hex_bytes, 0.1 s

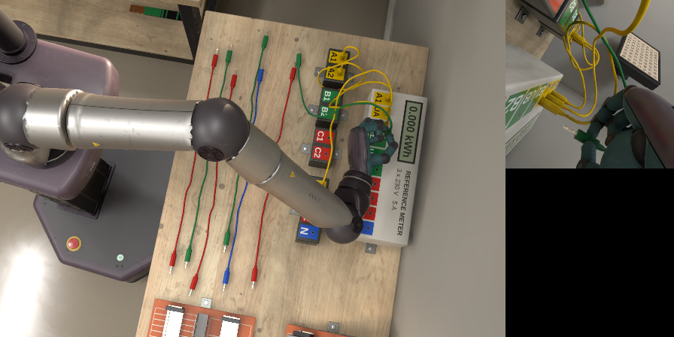R 267 1263 335, 84 17 51, -52 5 85, 0, tips 18 37 106, 19 56 108, 6 45 63, -10 43 56, -22 42 51. Base. Camera 1435, -1 98 20, 100 2 0

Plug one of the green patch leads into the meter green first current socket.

8758098168008157FBFFF800800800800800800800800800800800800800800800800800800
